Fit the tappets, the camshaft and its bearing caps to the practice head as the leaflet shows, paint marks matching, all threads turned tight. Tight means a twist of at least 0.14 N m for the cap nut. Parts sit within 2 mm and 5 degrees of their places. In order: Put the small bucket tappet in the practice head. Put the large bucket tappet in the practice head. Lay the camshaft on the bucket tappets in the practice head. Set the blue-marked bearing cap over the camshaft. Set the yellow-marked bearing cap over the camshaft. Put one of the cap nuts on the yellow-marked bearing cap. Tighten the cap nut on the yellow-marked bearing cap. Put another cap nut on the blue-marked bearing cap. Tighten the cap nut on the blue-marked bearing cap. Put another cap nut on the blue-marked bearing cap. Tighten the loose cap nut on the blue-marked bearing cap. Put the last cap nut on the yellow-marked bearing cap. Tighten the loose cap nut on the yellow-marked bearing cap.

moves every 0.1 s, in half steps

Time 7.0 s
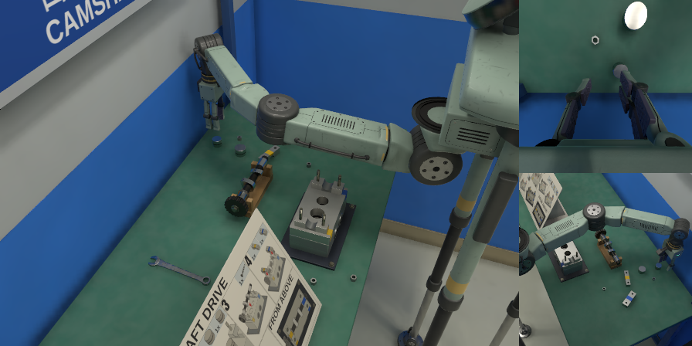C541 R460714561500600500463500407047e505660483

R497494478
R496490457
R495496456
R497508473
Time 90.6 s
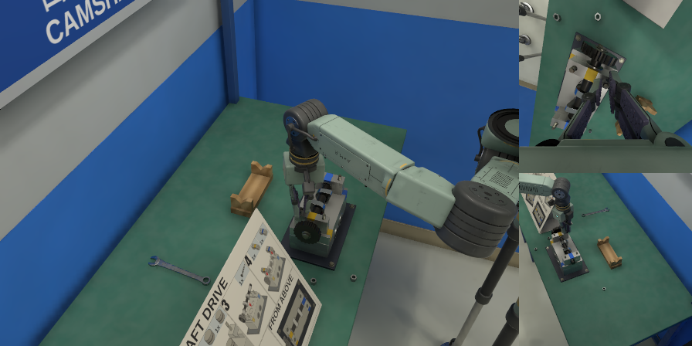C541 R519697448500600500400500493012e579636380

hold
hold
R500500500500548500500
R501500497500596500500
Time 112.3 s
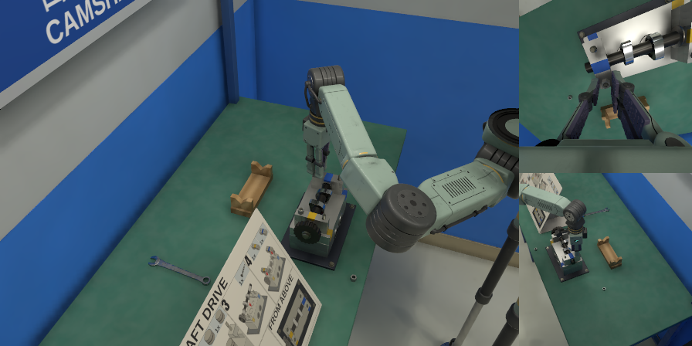C541 R532696481500600500443500418019e557651396

R500500500500384500500
R500500500500382500500e514458500
R498500501500382500500
R500500500500386500500
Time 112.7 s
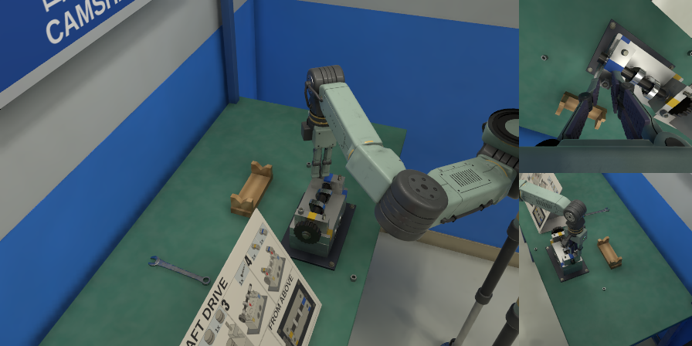C541 R532696481500600500525500403019e560643396

R500500500500384500500
R500500500501384502500e506488498
R500498500501382502500e502500496
R500500500502386499500e499506498
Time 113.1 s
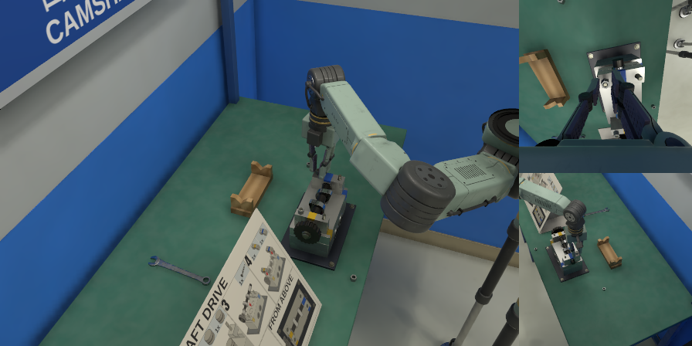C541 R532696481500600500589500455019e561639396

R499500498502384499500e504492499
R500500500500382500500e500502500
R500500500500386500500e501496502
R500500500500386500500e497508499
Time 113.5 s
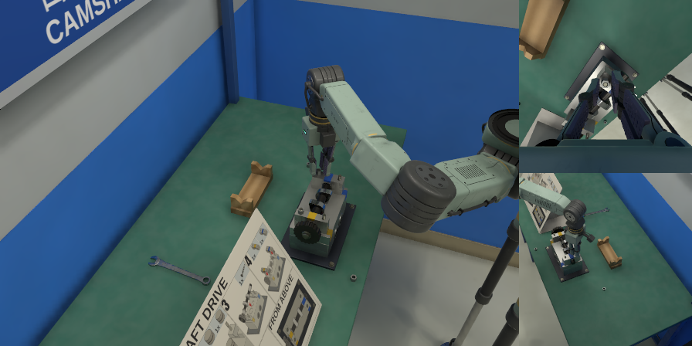C541 R532696481500600500593500537019e562638396

R500500500500384500500e500498500
R500500500500382500500e497508499
R500500500500384500500e502496499
R500500500500382500500e497508499
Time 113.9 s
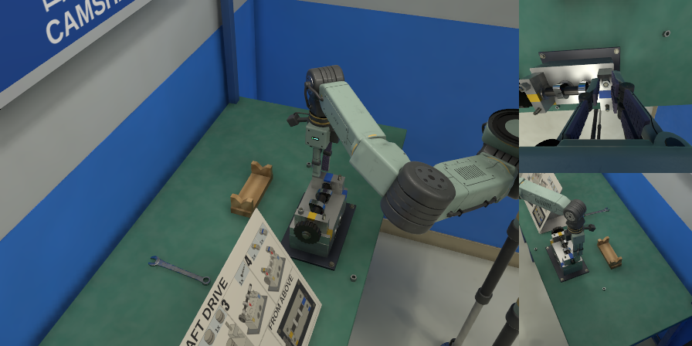C541 R532696481500600500533500594019e562639396

R500500500500382500500
R500500500500384500500e500502500
R500500500500384500500e500498500
R500500500500382500500e496508501
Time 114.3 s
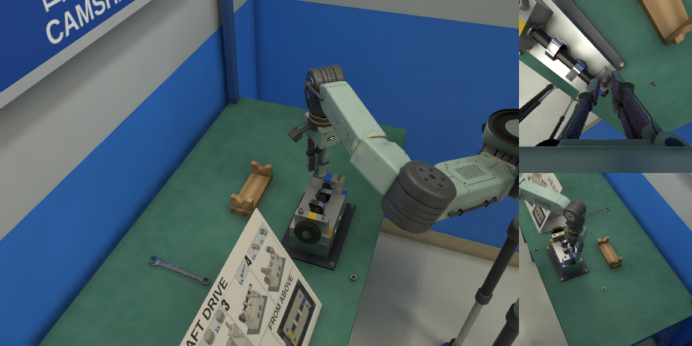C541 R532696481500600500450500586019e562638396

R500500500500388500500e500500500
R500500500500400500500
R500500500500422500481
R502500499500456500500
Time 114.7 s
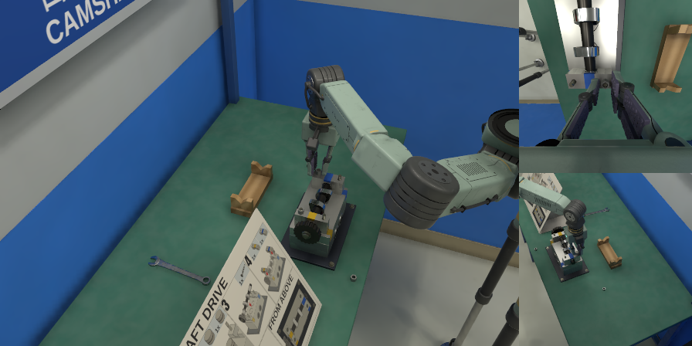C541 R532696481500600500406500533019e563636396

R500500500500482500500
R500500500
R500500500500502500500
hold
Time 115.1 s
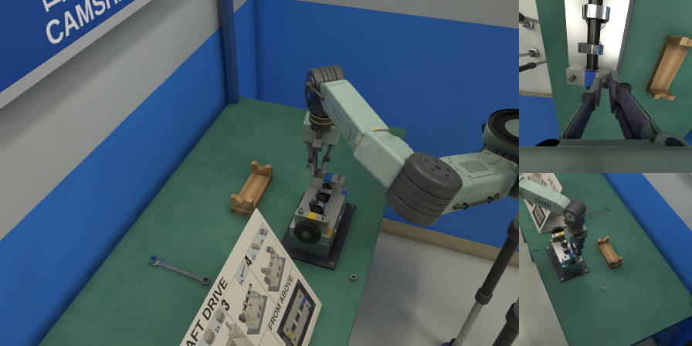C541 R532696481500600500403500526012e563635396

hold
hold
R499500498500548500500
R499500498500596500500e484542494
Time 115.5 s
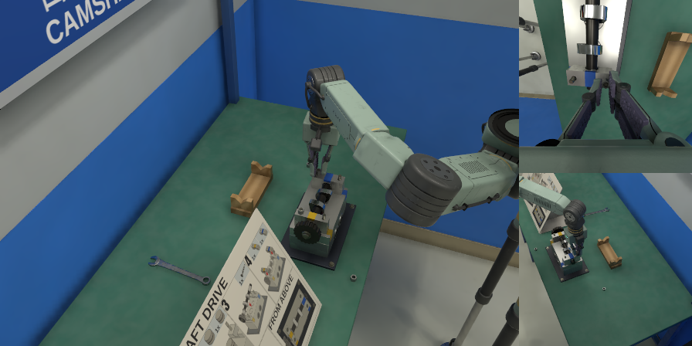C541 R532696481500600500407500538011e563636396

R499500498500616500500
R499500498500616500500
R499500498500618500500
R499500498500616500500
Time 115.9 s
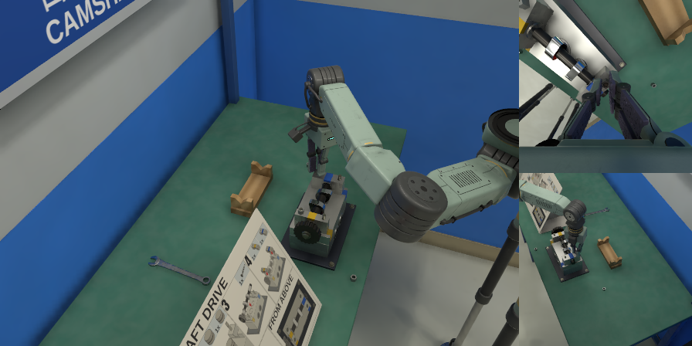C541 R532696481500600500468500595011e559645395

R499500498500616500500
R499500498500616500500e497510499
R499500498500618500500
R500500500500620500500e500498500
